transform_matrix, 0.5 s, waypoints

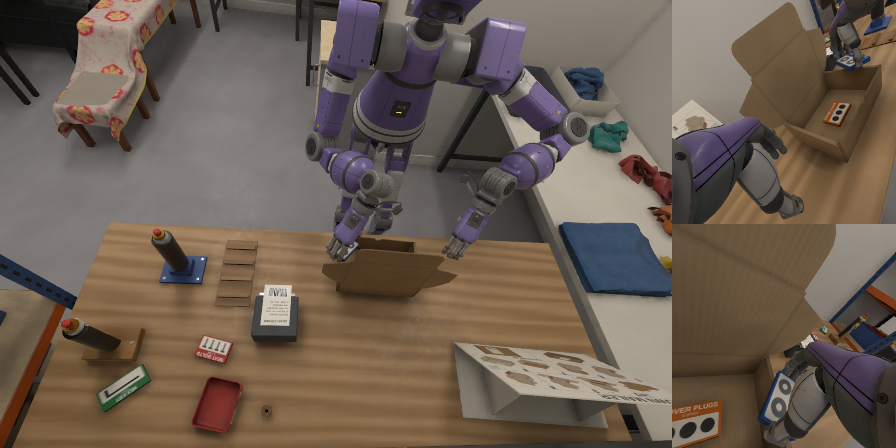R 480 -116 118, 2 2 -100, 82 -57 0, 71, tips 15 3 124, 22 89 125, 4 89 125, -13 90 122. L 422 201 141, 0 0 -100, -91 42 0, 64, tips 15 -7 124, 21 -86 125, 4 -87 126, -12 -87 122. Base. Camera 922 -210 937, -54 5 -84, -9 99 12
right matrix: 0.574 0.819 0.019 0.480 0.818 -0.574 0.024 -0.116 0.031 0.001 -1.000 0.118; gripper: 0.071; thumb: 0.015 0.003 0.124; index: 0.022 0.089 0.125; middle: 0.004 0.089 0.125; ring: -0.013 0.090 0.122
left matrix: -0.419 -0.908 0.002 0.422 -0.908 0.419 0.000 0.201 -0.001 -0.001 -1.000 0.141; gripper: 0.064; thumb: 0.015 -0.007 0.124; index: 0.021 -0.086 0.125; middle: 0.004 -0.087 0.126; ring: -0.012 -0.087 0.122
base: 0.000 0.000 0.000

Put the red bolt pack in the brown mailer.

right matrix: 0.373 0.928 0.009 0.488 0.928 -0.373 -0.004 -0.003 -0.001 0.009 -1.000 0.121; gripper: 0.056; thumb: 0.015 0.018 0.124; index: 0.021 0.081 0.125; middle: 0.004 0.085 0.125; ring: -0.013 0.089 0.122
left matrix: -0.418 -0.908 0.002 0.422 -0.908 0.418 0.000 0.201 -0.001 -0.002 -1.000 0.141; ring: -0.013 -0.087 0.122
